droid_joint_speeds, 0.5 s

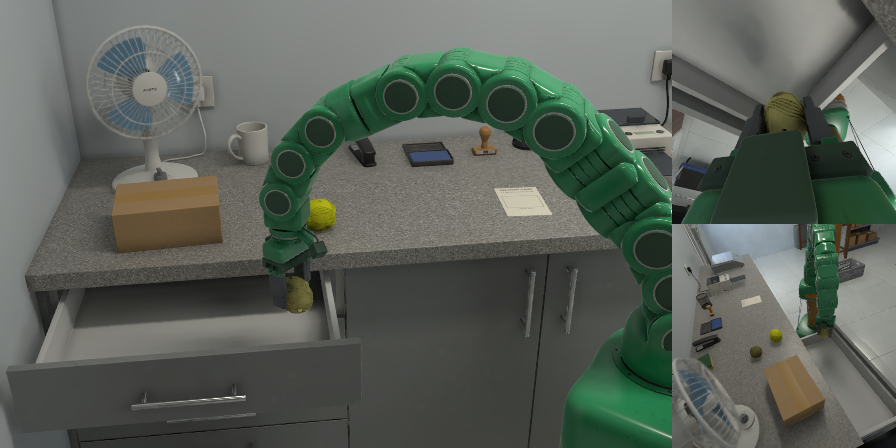R joints -22 15 -1 19 1 21 22, 679 269 906, 1 0 -100, 1 -100 0, 54. Camera -233 1212 1716, 57 -68 -45, -77 -63 -3

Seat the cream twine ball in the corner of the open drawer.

[-0.04, 0.05, -0.02, 0.07, 0.04, -0.15, 0.04, 0.47]
